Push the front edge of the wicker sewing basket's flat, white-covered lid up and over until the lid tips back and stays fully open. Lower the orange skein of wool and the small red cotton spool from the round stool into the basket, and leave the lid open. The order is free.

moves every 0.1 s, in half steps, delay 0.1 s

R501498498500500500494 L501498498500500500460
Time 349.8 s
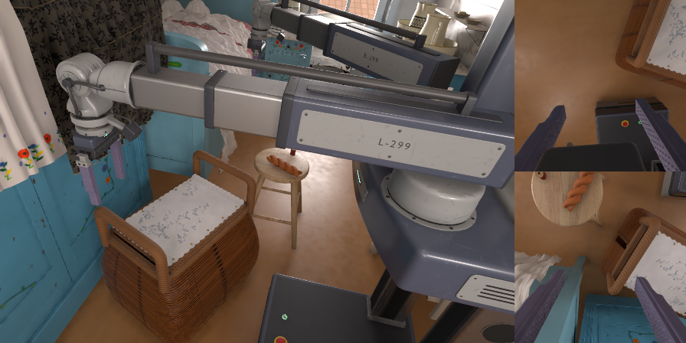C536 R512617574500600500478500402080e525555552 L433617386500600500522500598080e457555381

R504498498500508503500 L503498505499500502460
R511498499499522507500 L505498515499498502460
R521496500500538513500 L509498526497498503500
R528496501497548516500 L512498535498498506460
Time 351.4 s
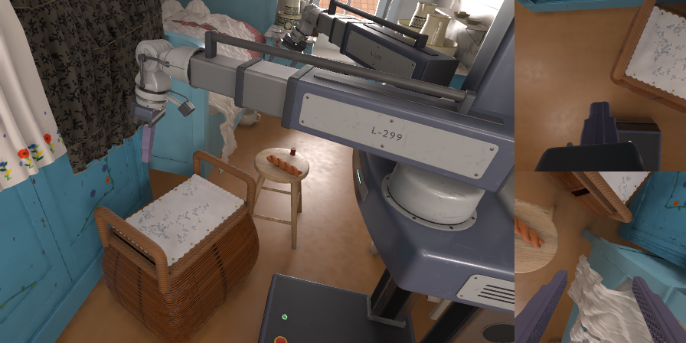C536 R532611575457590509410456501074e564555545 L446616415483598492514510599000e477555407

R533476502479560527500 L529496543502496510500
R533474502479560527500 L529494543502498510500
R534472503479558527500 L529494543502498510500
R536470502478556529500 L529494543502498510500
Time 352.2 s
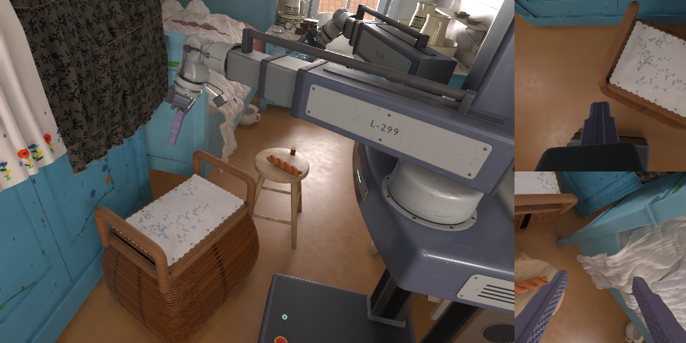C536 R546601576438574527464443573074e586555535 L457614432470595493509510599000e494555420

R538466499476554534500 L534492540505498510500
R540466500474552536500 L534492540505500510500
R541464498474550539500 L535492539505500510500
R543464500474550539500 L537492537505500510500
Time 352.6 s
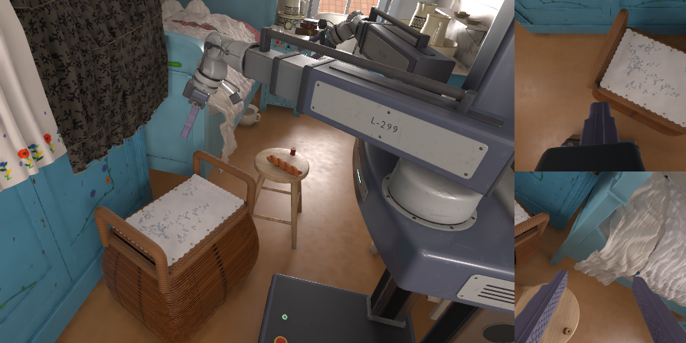C536 R554595577434564539506453588074e594555528 L464613441463593496507508599000e504555425

R542464497476548540500 L537492537508500509500
R542464497476548540500 L537492537508500509500
R541464496476544540500 L537492534508500509500
R539468497477540539500 L534492532506500508500
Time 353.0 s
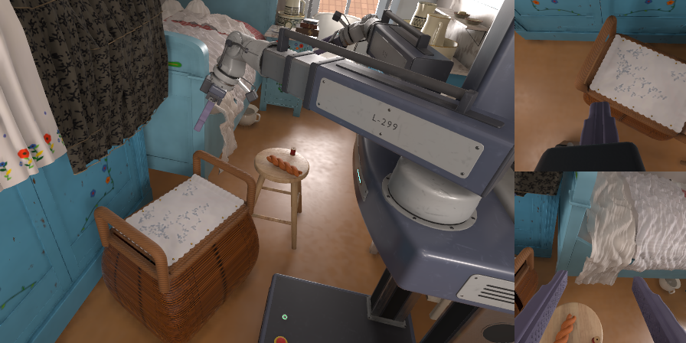C536 R562588577432553551546476586074e602555521 L472611448457590499507504600000e513555429

R534472498483532532500 L527492526506500505500
R527476497486526525500 L521494518505500504500
R515484495491516516500 L512496510503500503500
R505492497496508507500 L505498504
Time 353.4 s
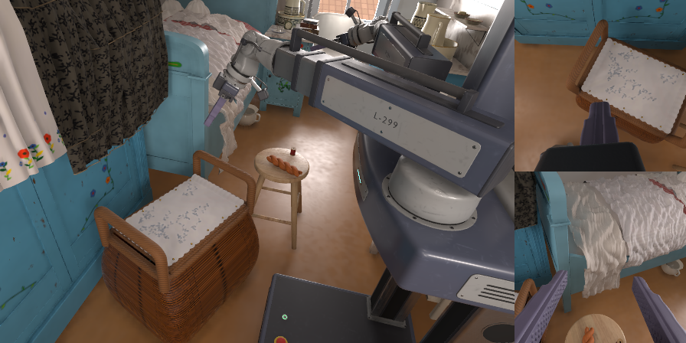C536 R569583576434546559566498575074e607555515 L477610453453588502506501600000e520555431

R500496500
hold
hold
hold
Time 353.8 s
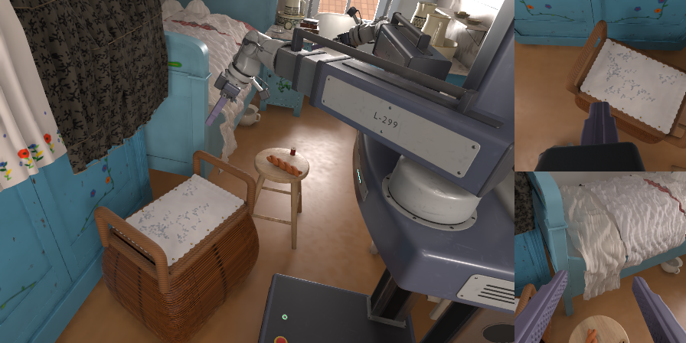C536 R569583576434545560567500574074e607555514 L477610454453588503506500600000e521555432

hold
R498496496
R497496495 L498498496
hold
R497498497500500500500
hold
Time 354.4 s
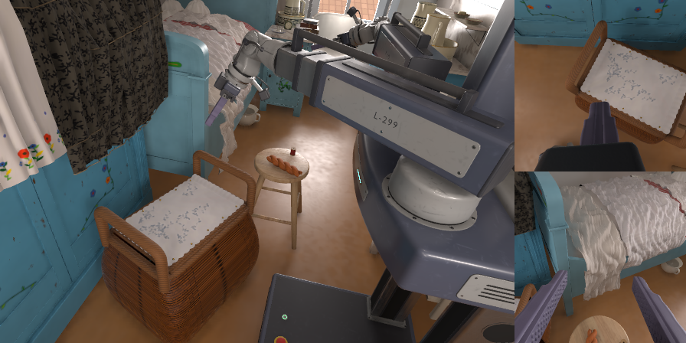C536 R569583576434545560567500574074e607555513 L477610453453588503506501600000e521555431

hold
L498500499
R500500497 L498504499
R500506497e503510500 L498510499e501510498
R498516499e500518500 L498516499e501518498
R498522499e500526500 L498524499e501526498
R498530499e500534500 L500532497e501534498
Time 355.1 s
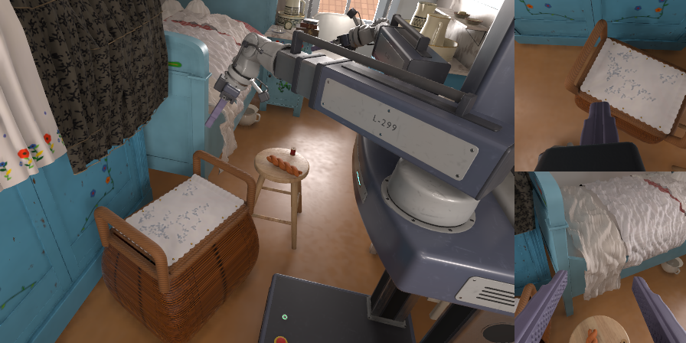C536 R569585576434545560567500574074e607556513 L477612453453588503506501600000e521556432

R500536497e500540500 L500538497e501540498
R498544499e500544500 L498544499e500544500
R498550499e499548502 L498550499e497548500
R498556499e497550503 L498558499e494550500
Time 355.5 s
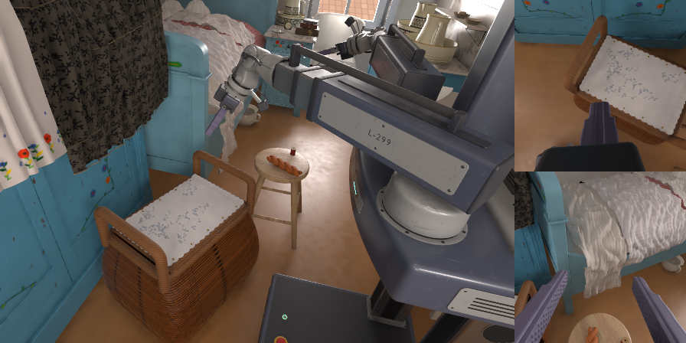C536 R569592576434545560567500574074e607564513 L477619453453588503506501600000e521564431

R498558499e499548502 L500560497e494548500
R498554499e499548502 L498558499e494548500
R498552499e500548500 L498556499e497548500
R500552497e500548500 L498558499e497548500
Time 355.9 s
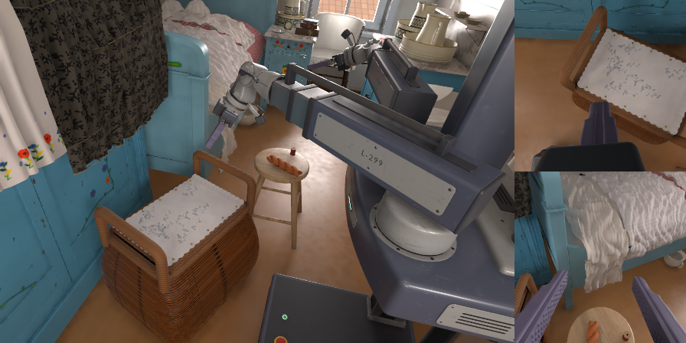C536 R569603576434546559567500574074e607574514 L477629453454589503507500600000e521574432

R500552497e500548500 L501556498e500548500
R500550497e500548500 L501556498e501548498
R498552499e499548502 L498558499e500548500
R498554499e499548502 L498558499e497548500
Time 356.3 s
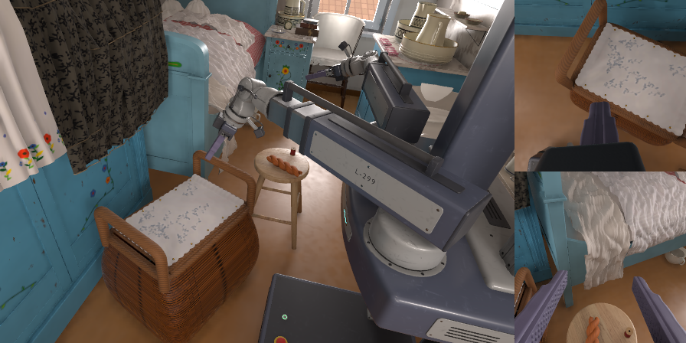C536 R569613576434546559567500574074e607584514 L477639453455589503506500600000e521584432

R498554499e499548502 L498558499e498548499
R498550499e500548500 L500554497e501548498
R498548499e500548500 L498554499e501548498
R500550500e500548500 L498556499e500548500
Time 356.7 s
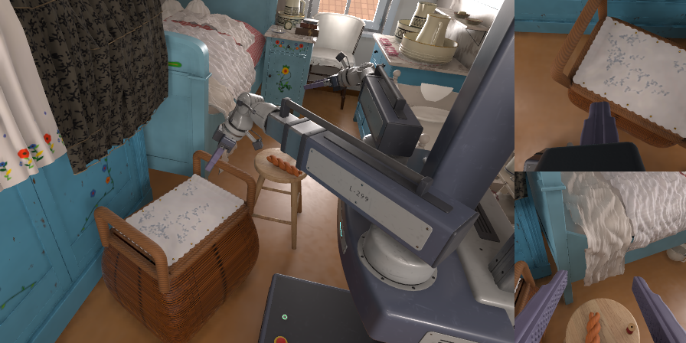C536 R569623576434547559567500574074e607594514 L477649453455589503506500600000e521594432

R501552498e502548501 L500558500e497548500
R500554497e500548500 L498558499e498548499
R498550499e500548500 L498554499e501548498
R498550499e500548500 L498556499e501548498
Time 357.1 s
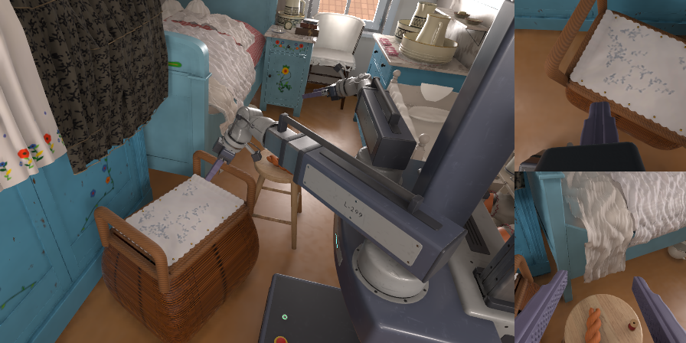C536 R569633576434546559567500574074e607604514 L477659453455589503506500600000e520604432

R498550499e500548500 L501556498e501548498
R500552497e500548500 L501556498e498548499
R498552499e500548500 L498556499e498548499
R498552499e500548500 L498556499e498548499
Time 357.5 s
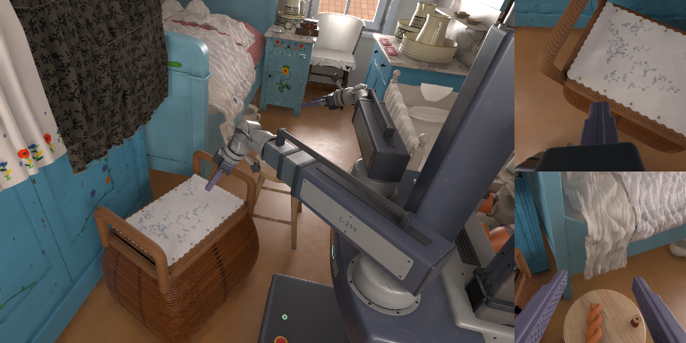C536 R569643576434546559567500574074e607614514 L477669453455589503506500600000e521614432

R498550499e500548500 L498556499e500548500
R498552499e500548500 L500558500e498548499
R498552499e500548500 L500556500e500548500
R498552499e500548500 L498558499e498548499
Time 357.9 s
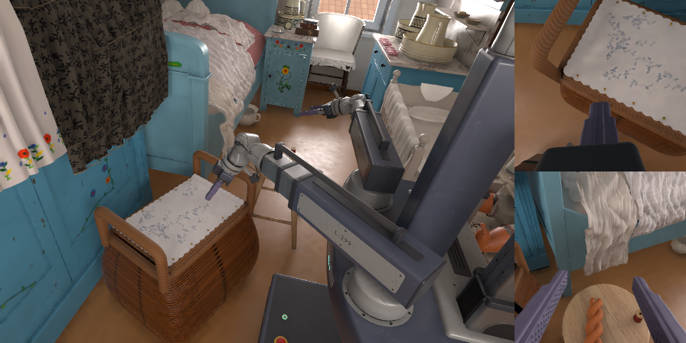C536 R569652576434546559567500574074e607624514 L477678453454589503506500600000e521624432

R500552497e500548500 L500556497e500548497
R501550498e500548500 L498556499e498548499
R500552500e500548500 L498556499e500548500
R498550499e500548500 L498556499e500548500
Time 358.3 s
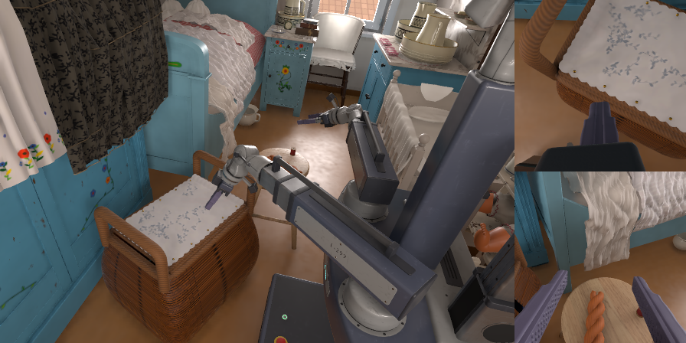C536 R569663576434546559567500574074e607634514 L477690453455589503506500600000e521634432

R498552499e500548500 L501556498e500548500
R498550499e500548500 L500554500e501548498
R500548500e500548500 L500552500e501548498
R498544499e501548498 L498548499e504548498
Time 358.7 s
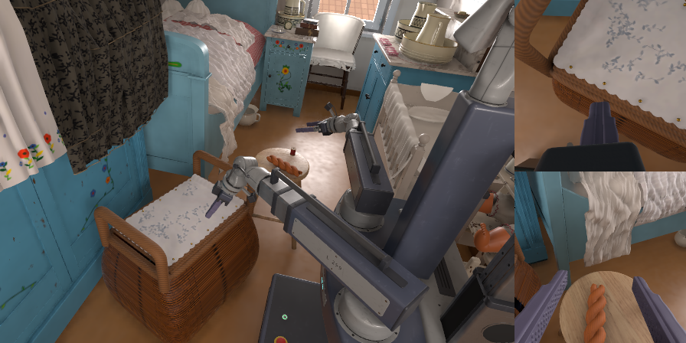C536 R569673576434546559567500574074e607644514 L477699453454589503506500600000e521644432

R500536497e503546497 L500542497e507546498
R500530497e501536498 L498532499e504536498
R500520500e500524500 L500522500502500501500e503524500
R498512499e500514500 L500514500e500514500
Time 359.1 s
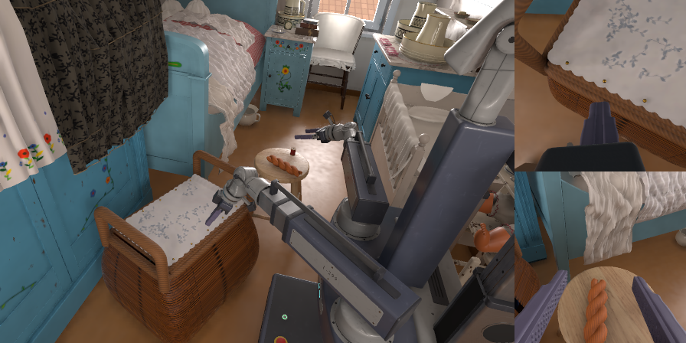C536 R569681576434545560567500574074e607653513 L477708453453588503506501600000e521653431

R498504499
hold
hold
R498500499 L498500499
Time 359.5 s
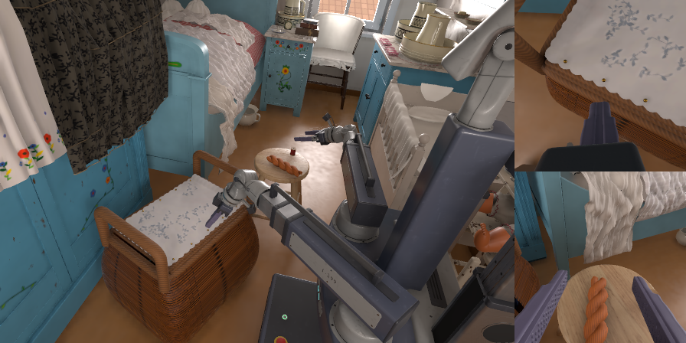C536 R569683576434545560567500574074e607655513 L477710453453588503506500600000e522655431

R498508499e500510500 L498510499e499510502
R500522500e500524500 L498524499e499524502
R500538500e500538500 L500540500e499538502
R500550500e499546502 L500552500e496546502
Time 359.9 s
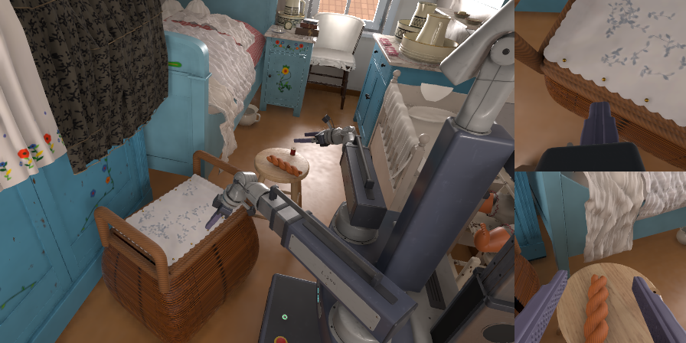C536 R569686576434545560567500574074e607657513 L477713453453588503506500600000e521657431

R498560499e497550503 L500562500e492550503
R498558499e499550502 L498562499e492550503
R500556497e499548502 L498560499e494548500
R500550497e500548500 L498554499e500548500
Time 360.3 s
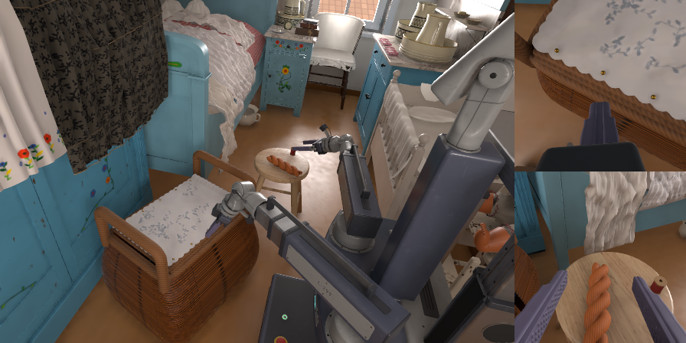C536 R569697576434546559567500574074e607666514 L477723453454589503506500600000e521666431

R500550500e500548500 L498556499e499548502
R500552500e499548502 L501558498e499548502
R500552500e500548500 L501558498e499548502
R500548497e501548498 L500554500e502548501
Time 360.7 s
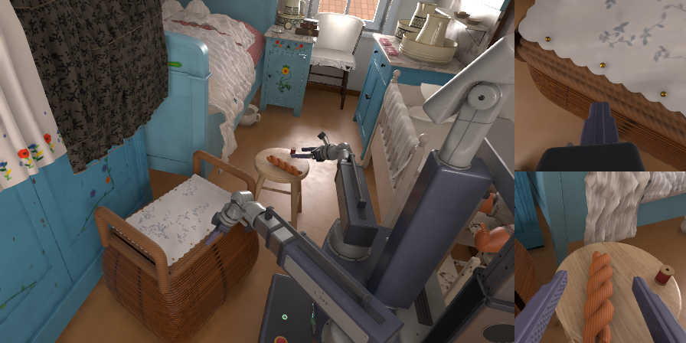C536 R569707576434546559567500574074e607676514 L477733453454589503506500600000e521676431

R498538499e503548497 L498544499e506548500
R498524499e503534497 L498530499e506534500
hold
L500498500
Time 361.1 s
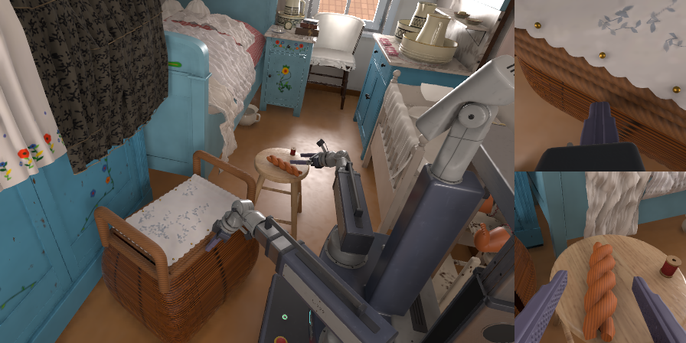C536 R569714576434545560567500574074e607686513 L477741453453588503506500600000e521686431

hold
hold
hold
L497500500
L495500503
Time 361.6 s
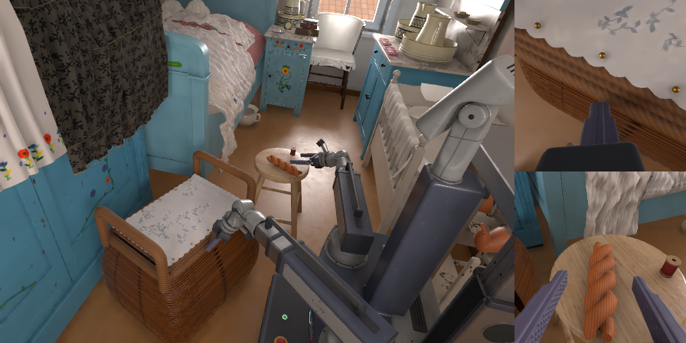C536 R569714576434545560567500574074e607686513 L477741453453588503506500600000e522686431

L492500506
L491500508500498497500
L489500506
L489500506
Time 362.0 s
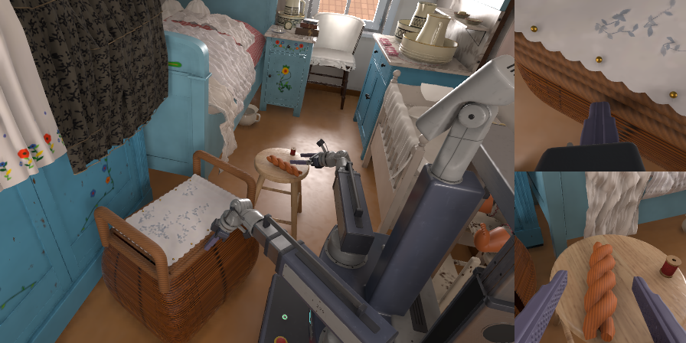C536 R569714576434545560567500574074e607686513 L476741455454589503506500600000e520686433

L489500506
L490500505
L490498505
L493498505
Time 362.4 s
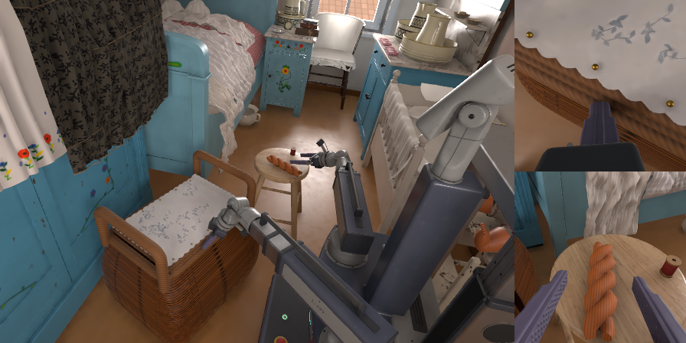C536 R569714576434545560567500574074e607685513 L474741456454589502506500600000e518685434

L492498506
L490500505
L500498500
L501498498
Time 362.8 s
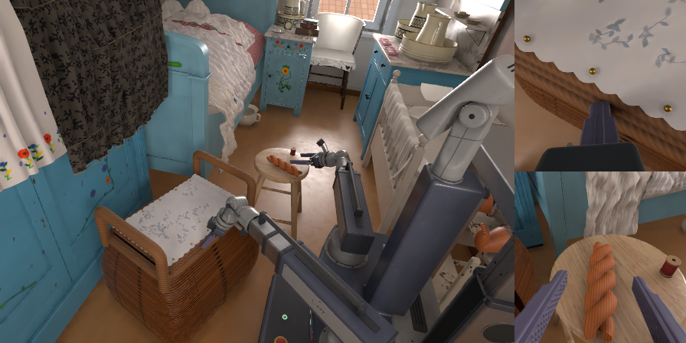C536 R569714576434545560567500574074e607685513 L473741457454589502506500600000e517685435

hold
L498498499
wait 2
L497498500
L493498502
L493494502500500506500
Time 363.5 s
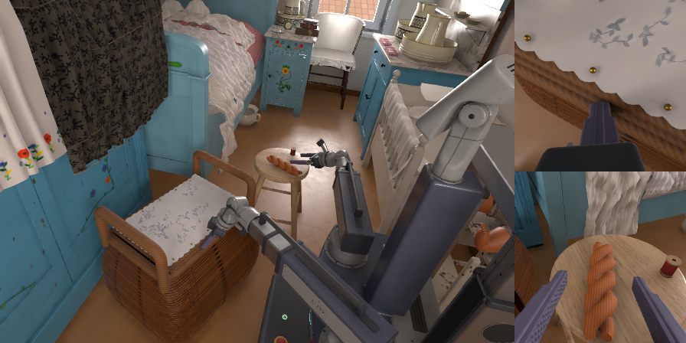C536 R569714576434545560567500574074e607685513 L473741457454589503506500600000e517685435

L494488500501500511500
L494480500501500517500
L493474502502500523500
L493466502503500527500
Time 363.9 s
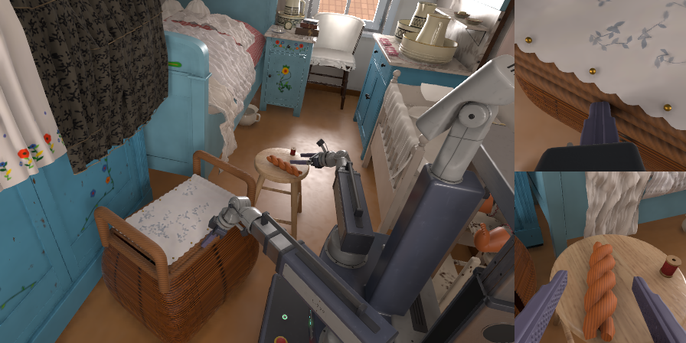C536 R569714576434545560567500574074e607685513 L473739457449586503506500600000e519685435

L492460503504500530500
L490458505502500531500
L489456504501500530500
L488456505502500528500
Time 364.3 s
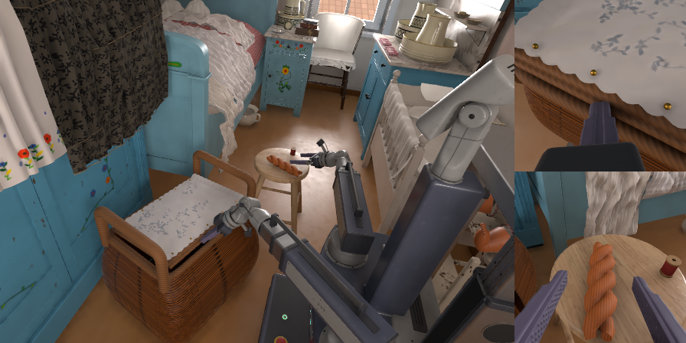C536 R569714576434545560567500574074e607685513 L472733457434575504505500600000e527685434

L488458505502500525500
L490472505501500517500
hold
hold
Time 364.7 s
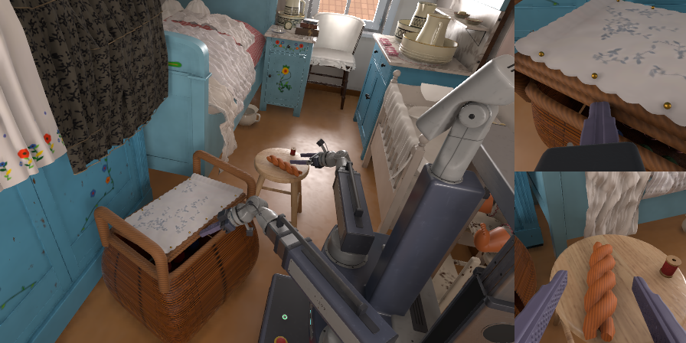C536 R569714576434545560567500574074e607685513 L471726458424565504505501600000e531685434

hold
L492484503501502508500
L489470506503502515500
L485460508502500523500
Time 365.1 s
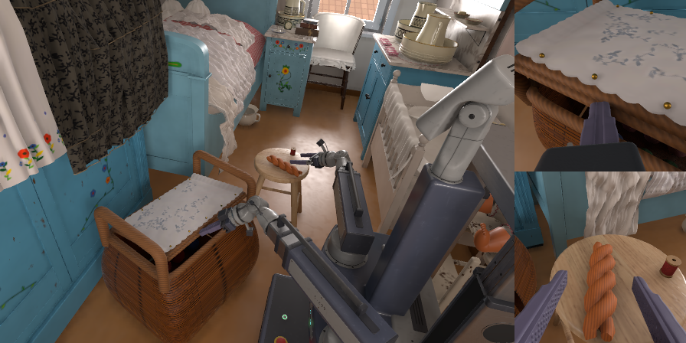C536 R569714576434545560567500574074e607685513 L470724458421562504506501600000e532685434

L484454510502500525500
L480448511503500527500
L478446513503502527500
L477444514502500528500
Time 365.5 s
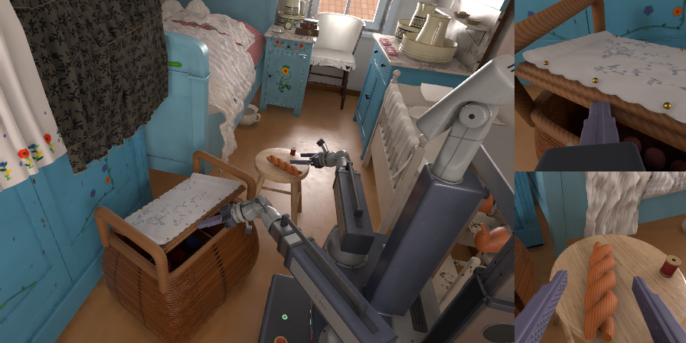C536 R569714576434545560567500574074e607685513 L468716459413548505505500600000e534685434

L473440516501500530500
L472438518502500531500
L470438519502502528500
L469440521502502528500
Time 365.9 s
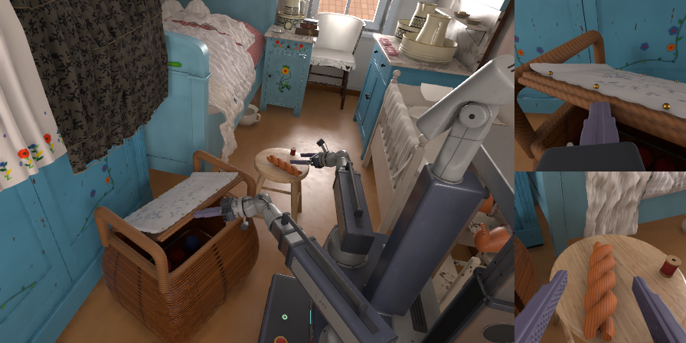C536 R569714576434545560567500574074e607685513 L464705462405531505505500600000e535685437

L465438522502502528500
L462438525502502528500
L458440527502504528500
L457442529502502525500
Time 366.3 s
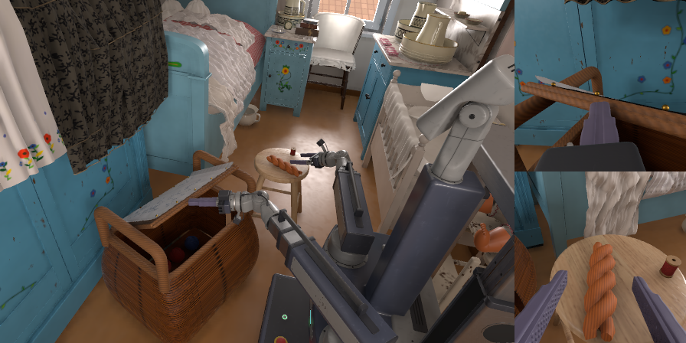C536 R569714576434545560567500574074e607685513 L459693466401513506506500600000e533685440

L455446530502502525500
L453448530502502523500
L451452532502504523500
L446454535503502521500
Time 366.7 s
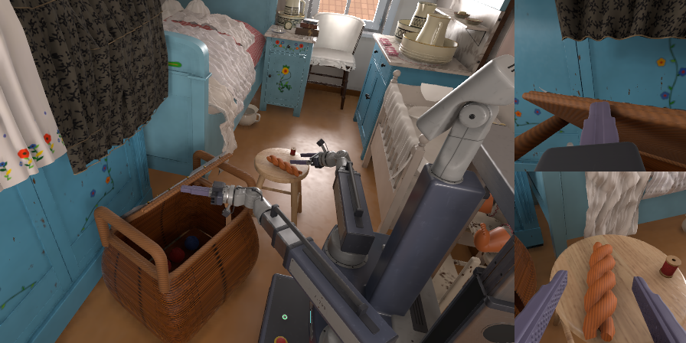C536 R569714576434545560567500574074e607685513 L451683472400496508508500600000e527685444

L443456538501502520500
L441460541501502517500
L436462543501504517500
L431468546501504514500
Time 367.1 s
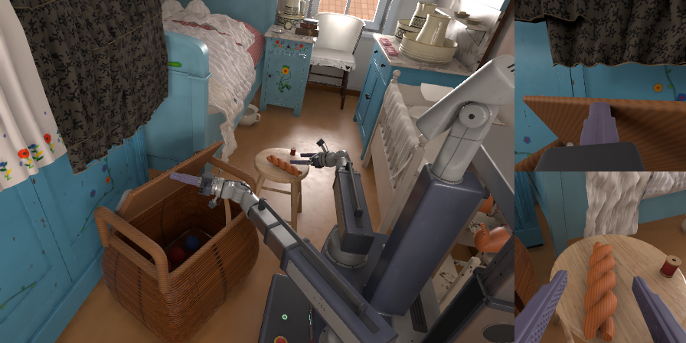C536 R569714576434545560567500574074e607685513 L441675479402482509509500600000e517685451

L427474551501506511500
L426480552501506508500
L425484554502506507500
L423488552502506504500
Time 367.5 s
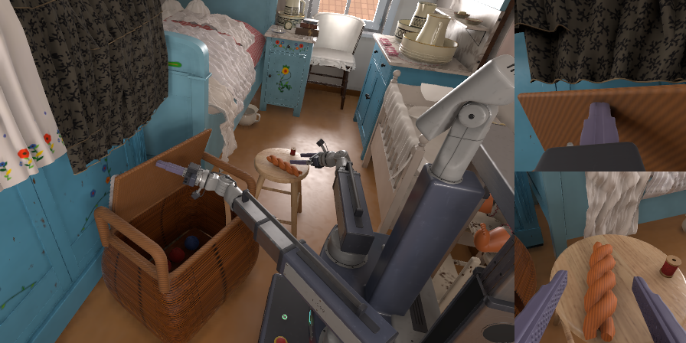C536 R569714576434545560567500574074e607685513 L427670489404475512512500599000e504685460

L424490551502506504500
L430490548500506503500
L432492545500506503500
L438494541
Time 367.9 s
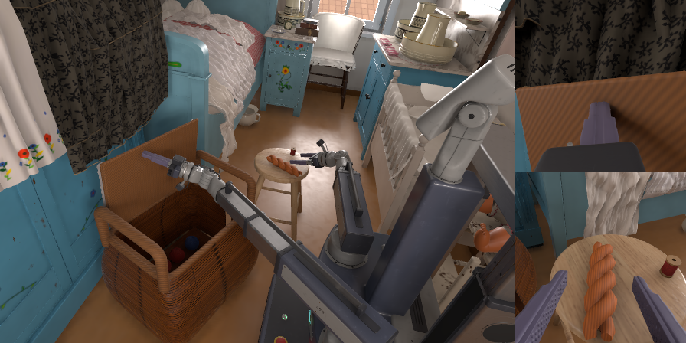C536 R569714576434545560567500574074e607685513 L412668499405472515516500599000e489685468

L447496536500504500500
L454500532500504500500
L461500527498504499500
L470502519
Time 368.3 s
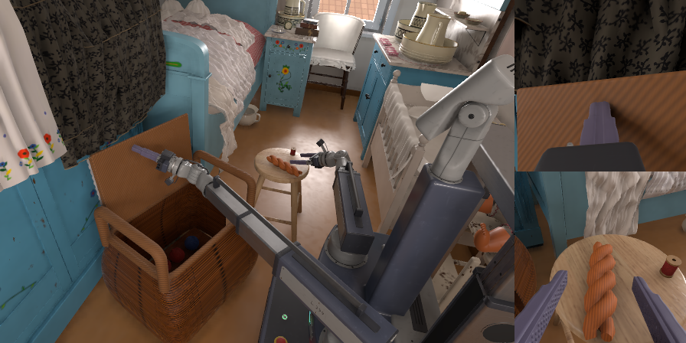C536 R569714576434545560567500574074e607685513 L402668506406472518519500598000e478685475

L478502513
L485502508501500498500
L490500505
hold
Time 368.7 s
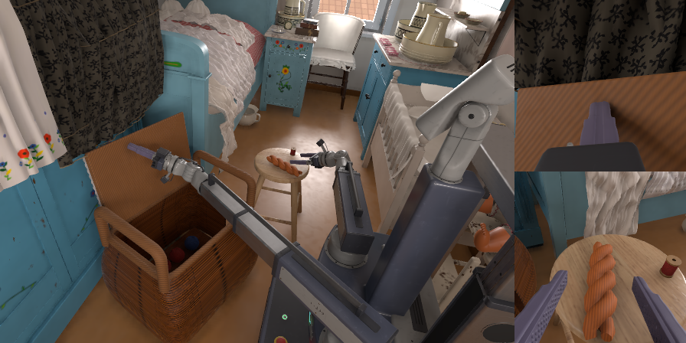C536 R569714576434545560567500574074e607685513 L398669509406473519519500598000e474685478

L498498499
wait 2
R500498500 L517496478502498501500
R502496501 L533492452500496503500
R503496503 L545484420500492506500
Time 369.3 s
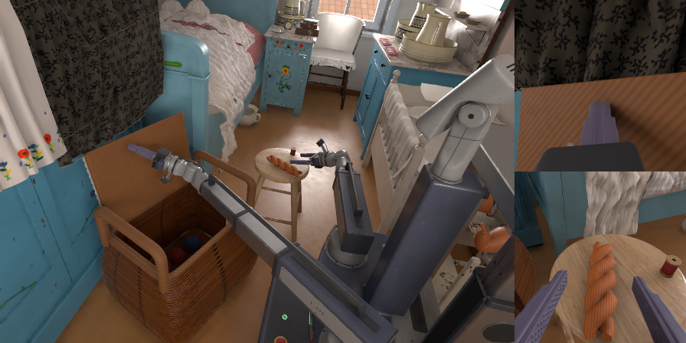C536 R569714576434545560567500574074e607685513 L400668507406472518518500598000e474685478

R504496501 L544480398501488508500
R504498501 L538476380502484510500
L533476370502482510500
R502498501 L530476365502482510500
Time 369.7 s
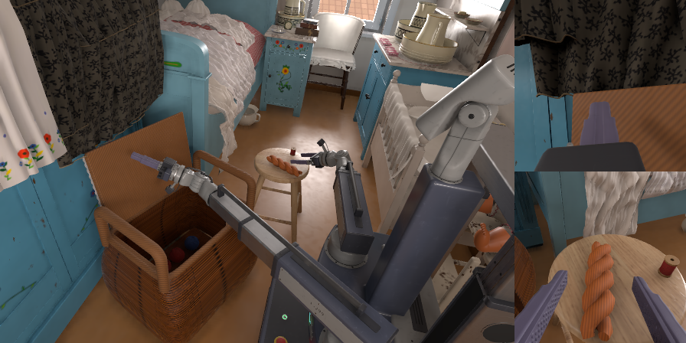C536 R570714576434545560567500574074e608685514 L408665486406467510510500599000e483685464

R502496501 L528476363501482511500
L527476365502482510500
L526478366502482510500
L524482365502482510500
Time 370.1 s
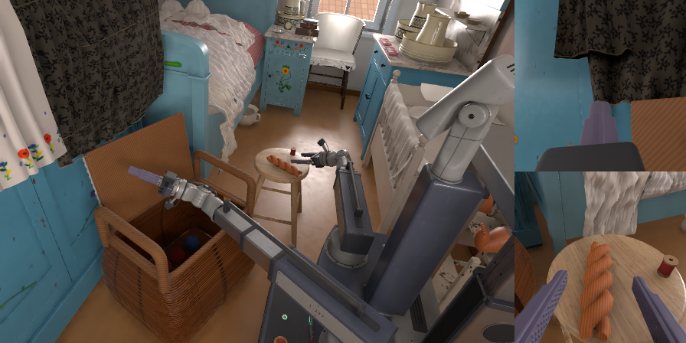C536 R570714577434545560567500574074e608685514 L414661460408460498498500600000e488685445

L523486364502482507500
L520490361502482504500
L518494363500482503500
L514502364501484498500
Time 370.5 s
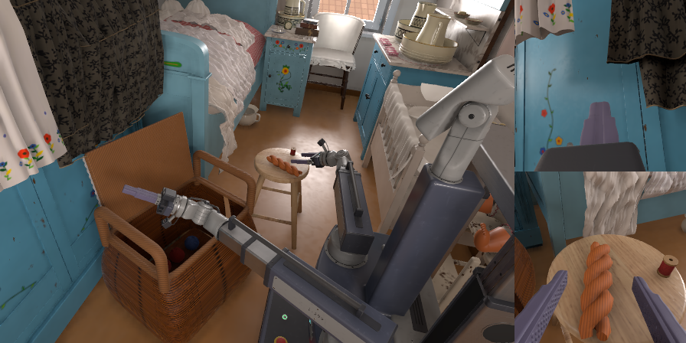C536 R570714577434545560567500574074e608685514 L418658433411457487487499599000e493685427

L511508364501484496500
L508514362501486493500
L506518365501486490500
L504524364502488489500
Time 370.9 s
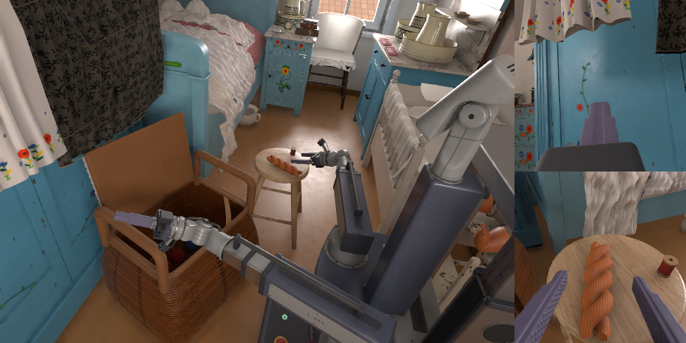C536 R570714577434545560567500574074e608685514 L421660406411460479477499597000e497685409

L505528369503490487500
L507530376505490485500
L508528390503492487500
L509524410502494489500
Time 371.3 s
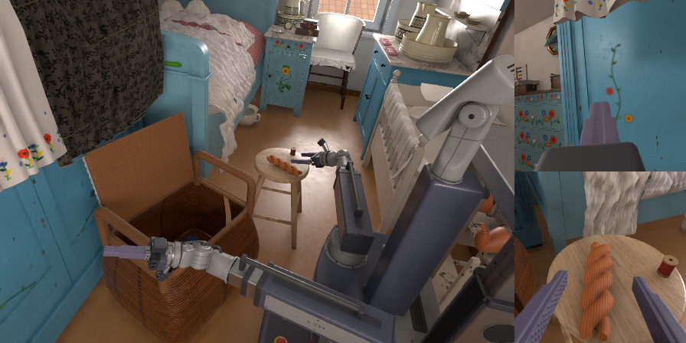C536 R570714577434545560567500574074e608685514 L422665381410468472470500595000e501685390

L509518431502496491500
L506512463
L500506484
hold
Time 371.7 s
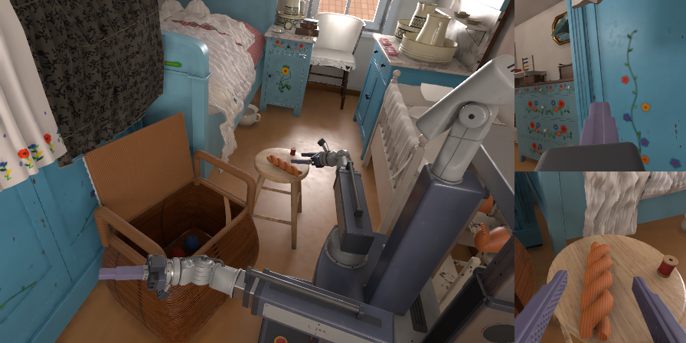C536 R570714577434545560567500574074e608685514 L424669370409473470468500595000e504685380

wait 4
R500498500 L500500500500500500500
hold
hold
R500502500 L500504500
R500514500e502516501 L500516500e499516502
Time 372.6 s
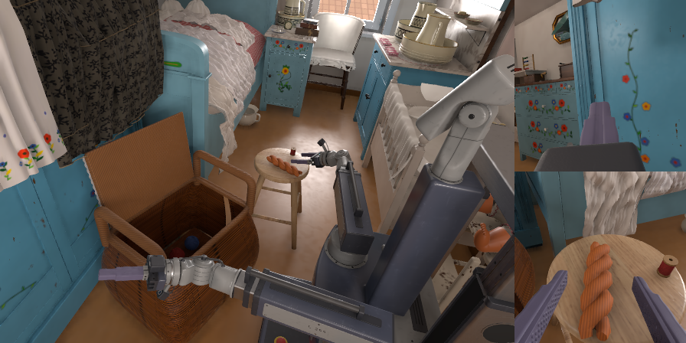C536 R570714577434545560567500574074e608685514 L423669369409473469468500595000e504685380

R500532500e502534501 L498532499e499534502
R500548500e500544503 L498548499e500544500
R500560500e499550504 L498560499e502550501
R500560500e499550504 L500560500e502550501
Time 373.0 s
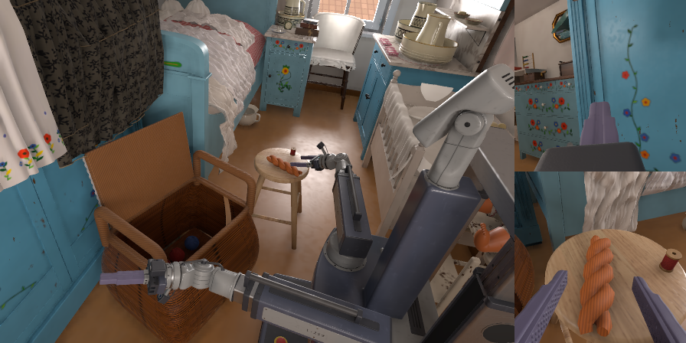C536 R570719577434545560567500574074e608691515 L423674369409473469468500595000e504691380

R498554499e500548503 L500556500e502548501
R498552499e502548501 L498554499e500548500
R498548499e502548501 L498550499e499548502
R500534500e503544500 L498536499e497544500
